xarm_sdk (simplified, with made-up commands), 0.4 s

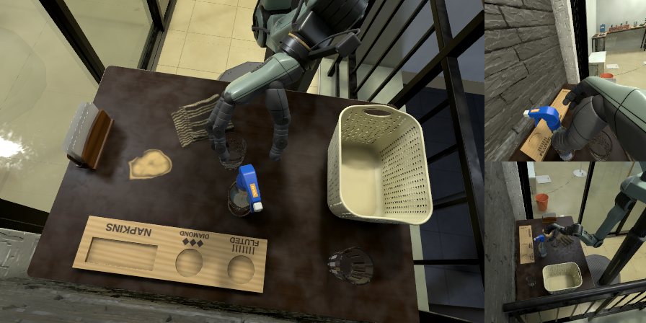R 395 455 974, 34 63 -69, 88 -48 -1, 70, tips 19 12 149, 27 100 150, 5 100 150, -17 101 146. Base. Camera 519 597 1401, -22 -29 -93, -87 49 6
arm.set_servo_cartesian([395.0, 454.9, 973.6, -179.3, -46.1, 60.6])
arm.set_gripper_position(514)
arm.move_thumb(19.2, 11.5, 149.0)
arm.move_index(27.2, 100.2, 149.8)
arm.move_middle(5.3, 100.4, 150.0)
arm.move_ring(-16.6, 101.2, 145.8)
base.move(0.0, 0.0, 0.0)

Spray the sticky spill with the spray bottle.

arm.set_servo_cartesian([406.4, 452.2, 973.4, -174.6, -48.8, 71.5])
arm.set_gripper_position(719)
arm.move_thumb(19.2, -2.5, 148.7)
arm.move_index(27.2, 113.6, 149.9)
arm.move_middle(5.2, 113.7, 150.0)
arm.move_ring(-16.6, 114.4, 145.8)
